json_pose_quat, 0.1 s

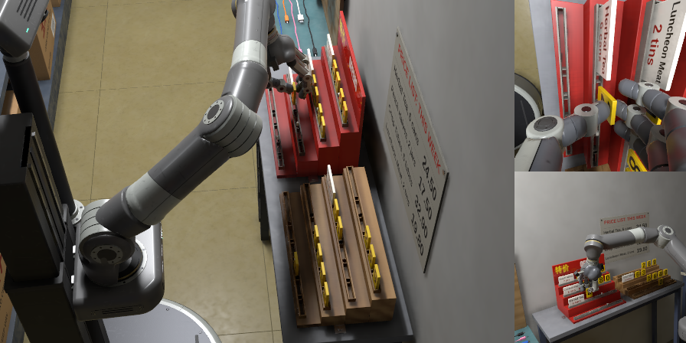R 527 411 127, 31 -2 -95, 95 -4 31, 1, tips 0 0 170, 30 31 178, 0 24 181, -30 31 178. Camera 291 -1091 1448, 7 68 -73, 99 -12 -2
{"arm": {"position": [0.527, 0.411, 0.127], "rotation": [0.113, 0.713, 0.684, 0.106], "gripper": 0.001, "thumb": [0.000, 0.000, 0.170], "index": [0.030, 0.031, 0.178], "middle": [0.000, 0.024, 0.181], "ring": [-0.030, 0.031, 0.178]}}

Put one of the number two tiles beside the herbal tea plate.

{"arm": {"position": [0.527, 0.411, 0.122], "rotation": [0.112, 0.712, 0.684, 0.109], "gripper": 0.000, "thumb": [0.000, 0.001, 0.170], "middle": [0.000, 0.021, 0.179]}}
